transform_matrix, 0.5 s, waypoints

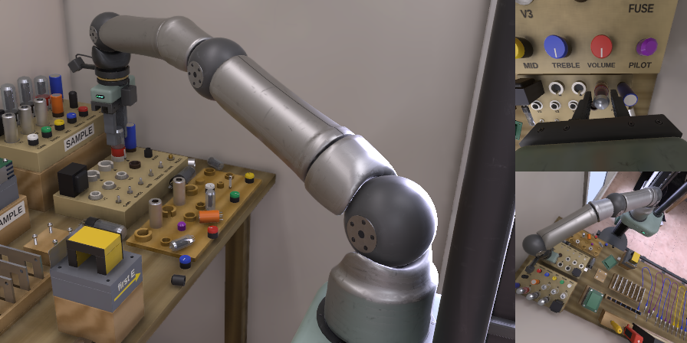R 676 -355 98, 0 0 -100, 9 -100 0, 35. Camera -53 745 660, 31 -84 -44, -93 -36 3
matrix: 0.996 0.086 0.001 0.676 0.086 -0.996 0.000 -0.355 0.001 0.000 -1.000 0.098; gripper: 0.035

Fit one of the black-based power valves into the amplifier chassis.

matrix: 0.987 0.158 0.002 0.672 0.158 -0.987 0.000 -0.346 0.002 0.001 -1.000 0.147
